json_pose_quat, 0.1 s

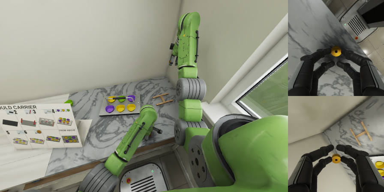R 644 -406 325, 32 -12 -94, -79 51 -34, 5, tips 18 -12 144, 18 8 143, -18 19 146, -18 -18 146. L 329 -113 17, 0 0 -100, -70 71 0, 21, tips 18 18 147, 18 -18 146, -18 -10 144, -18 10 144. Base. Head -17 49. Camera 108 -25 678, 63 -19 -76, -29 -96 0
{"right": {"position": [0.644, -0.406, 0.325], "rotation": [0.114, -0.478, 0.861, -0.131], "gripper": 0.005, "thumb": [0.018, -0.012, 0.144], "index": [0.018, 0.008, 0.143], "middle": [-0.018, 0.019, 0.146], "ring": [-0.018, -0.018, 0.146]}, "left": {"position": [0.329, -0.113, 0.017], "rotation": [0.002, 0.380, -0.925, 0.001], "gripper": 0.021, "thumb": [0.018, 0.018, 0.147], "index": [0.018, -0.018, 0.146], "middle": [-0.018, -0.010, 0.144], "ring": [-0.018, 0.010, 0.144]}, "base": [0.000, 0.000, 0.000], "head": [-0.295, 0.853]}

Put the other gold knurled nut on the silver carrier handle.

{"right": {"position": [0.644, -0.406, 0.326], "rotation": [0.114, -0.478, 0.861, -0.132], "gripper": 0.004, "thumb": [0.018, -0.013, 0.144], "index": [0.018, 0.009, 0.143], "middle": [-0.018, 0.008, 0.142], "ring": [-0.018, -0.007, 0.142]}, "left": {"position": [0.329, -0.113, 0.018], "gripper": 0.006, "thumb": [0.018, 0.010, 0.144], "index": [0.018, -0.006, 0.143], "middle": [-0.018, -0.006, 0.142], "ring": [-0.018, 0.005, 0.142]}, "base": [0.000, 0.000, -0.001]}
